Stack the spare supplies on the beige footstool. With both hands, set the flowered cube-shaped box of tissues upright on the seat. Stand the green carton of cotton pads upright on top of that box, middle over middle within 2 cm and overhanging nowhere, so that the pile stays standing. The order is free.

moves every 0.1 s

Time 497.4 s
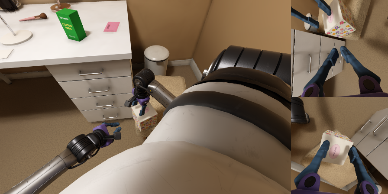C553 R491646344488599497446496584056e560614300 L469648320536567565541551425007e406585220

R480500488493502485500e472498534 L496493488
R479499487492502485500e475491544 L495493488
R479499488492501485500e481480559 L495493487
R482501489493502485500e481474560 L495493488
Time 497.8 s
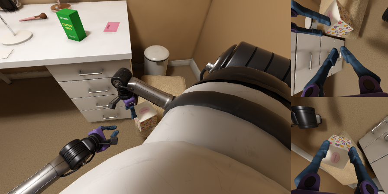C553 R482646338512598486449518584056e550610320 L467644314536567565541551425007e402585215

R487508491494502487500e480480540 L496495490
R491516494495502491500e482490519 L497496493
R496526497496501496500e492493512 L499498496
R500535500498500499500e501492511
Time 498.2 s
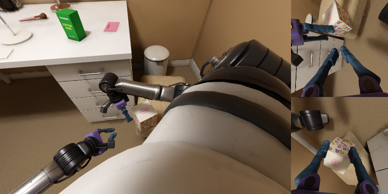C553 R478653336527594479455531584056e543603333 L465643311536566565541551425007e400584212

R503538501e503492511
R503537501e502493509
R502528502e500497504 L500500500
R502519502
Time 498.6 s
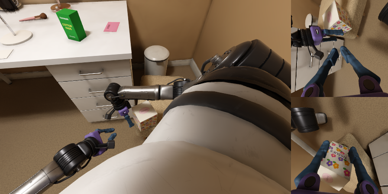C553 R480668336527594479456532584056e543601336 L465643311536566565541551425007e400584212

R504509502
R507503505
R511500508
R514500510500501500500
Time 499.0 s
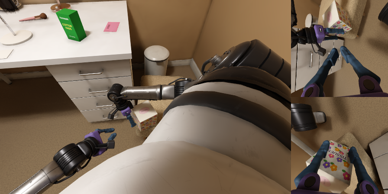C553 R483670338526594479455531584056e545600337 L465643311536566565541551425007e400584212

R516500511
R515500511
R516501512500501500500
R516501511
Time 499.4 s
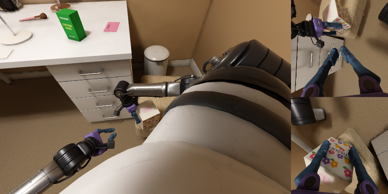C553 R489671343526594478456531584056e551598339 L465643311536566565541551425007e400584212

R516500511
R515500511
R515501512
R516501512500501500500
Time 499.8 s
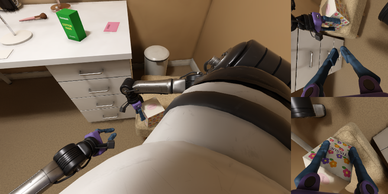C553 R496671348526594478457531584056e556595340 L465643311536566565541551425007e400584212

R516500511
R516500511e512496501
R516501511
R516501512
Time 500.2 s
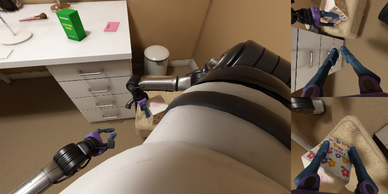C553 R503671353525594478457531585056e561593341 L465643311536566565541551425007e400584212

R516500511500501500500
R515500511
R512500509
R509500506
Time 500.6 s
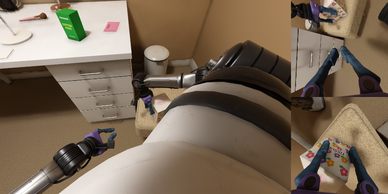C553 R510671358525594478458531585056e565590343 L465643311536566565541551425007e400584212

R504500503
hold
hold
hold
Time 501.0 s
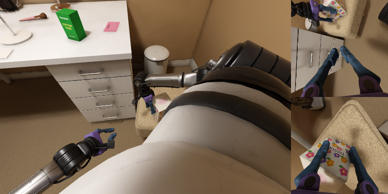C553 R511671359525594478458531585056e566589343 L465643311536566565541551425007e400584212

R499495499
R497488498
R493478497
R490470496
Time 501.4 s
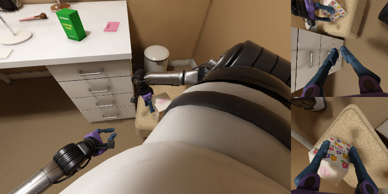C553 R508664358525594478458531585056e567588344 L465643311536566565541551425007e400584212

R486463496501502502500e502493505
R482459497502504504530e502493504
R477457500503507506500e501493505
R473456502504509509500e500493506
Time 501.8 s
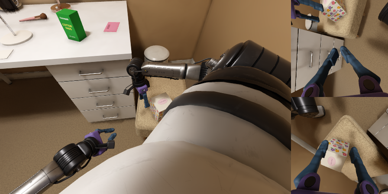C553 R500646357516597481463524590073e568585346 L465643311536566565541551425007e400584212

R471456504505511511500e500494506
R470456505505511512500e497495505
R469456506505511512500e494497505
R468455506505512512500e491498505
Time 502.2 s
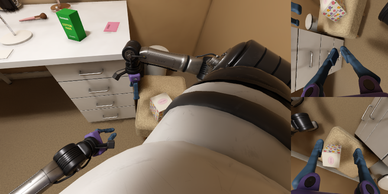C553 R486626359496599488476511596086e567582349 L465643311536566565541551425007e400584212

R469456505505512512500e488500505
R469455505506511512500e486500505
R469455506506511512500e482500506
R469455507506512512500e480498507
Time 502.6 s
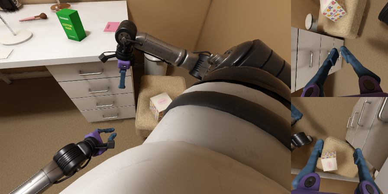C553 R473606362476597499492499600086e560582351 L465643311536566565541551425007e400584212

R469457509505511512500e482489512
R469460512504510511500e481487513
R469465520503509510500e476492510
R469469527502508509500e473495507
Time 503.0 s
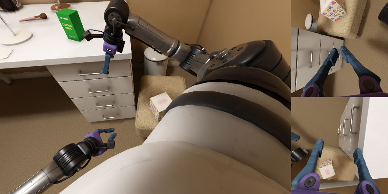C553 R459589369462592509508494599086e551578356 L465643311536566565541551425007e400584212

R469472533501507509500e472494506
R469474536501506509500e471492506
R469476537501506508500e471490506
R469476538501506508500e470488505
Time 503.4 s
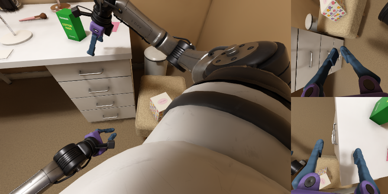C553 R445577385452587514518495598086e537574359 L465643311536567565541551425007e400584212

R469475538501506508500e470487504
R469475538502506508500
R469476538502506508500
R469475538501506508500
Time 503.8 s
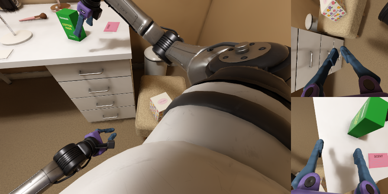C553 R431566401444581519528496596086e524567361 L465643311536567565541551425007e400584212

R469475538501506508500
R470476537501506508500
R472478535502505507500
R475480531502505507500
